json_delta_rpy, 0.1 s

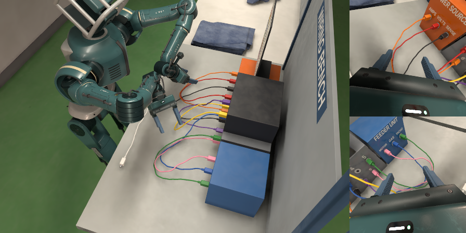R 417 -170 173, 59 -51 -62, -66 -75 0, 78. L 401 200 128, 50 61 -61, 77 -64 -1, 78. Base. Camera 643 -926 1166, -17 62 -76, 95 30 3

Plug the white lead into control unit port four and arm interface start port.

{"right": {"position": {"x": -20.0, "y": -14.8, "z": -13.7}, "rotation": {"roll": -0.3, "pitch": -0.1, "yaw": -6.2}}, "left": {"position": {"x": -21.8, "y": 16.7, "z": -5.0}, "rotation": {"roll": -0.1, "pitch": -0.3, "yaw": 6.9}}}
